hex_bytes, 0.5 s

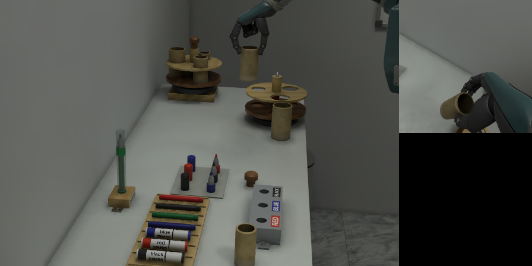R 147 447 1796, 0 100 0, -95 0 30, 42, tips 15 18 124, 24 74 125, 6 75 125, -10 42 57, -22 42 51. Base. Camera 723, 1 36 93, 100 -2 0

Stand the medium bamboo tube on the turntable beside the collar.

22B63C7F280A807731B878008008008008008008008008007FC8107F9800800800800800800
